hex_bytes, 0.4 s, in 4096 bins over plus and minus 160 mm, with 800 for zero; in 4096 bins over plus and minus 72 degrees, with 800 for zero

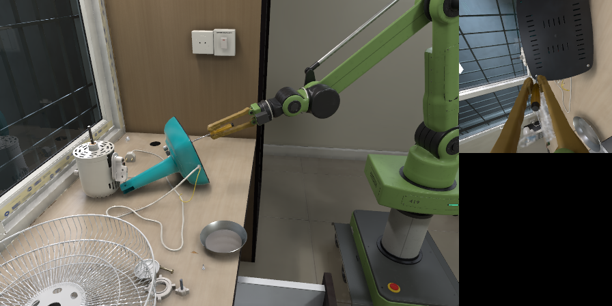R -50 406 928, -93 32 -18, 30 95 12, 10. Camera 606, 0 46 89, 100 0 0

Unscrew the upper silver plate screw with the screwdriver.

7D47C47FC7FD801365FFC
